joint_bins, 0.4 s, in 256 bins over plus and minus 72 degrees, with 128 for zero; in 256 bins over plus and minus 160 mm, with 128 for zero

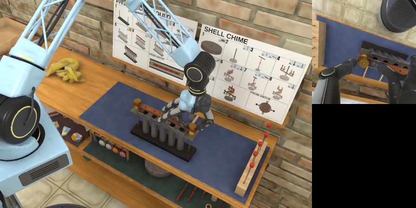R joints -31 53 -59 115 -117 -51 -13, 654 -141 203, 2 0 -100, -62 79 -1, 38, tips 0 -32 175, 30 124 157, 0 30 178, -30 124 157. Torso joints 593. Camera 79 -702 1078, 42 58 -70, 82 -57 1

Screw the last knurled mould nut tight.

128 128 128 128 128 128 128 36 128 136 128 128 128 128 128 120 128 128 128 128 128
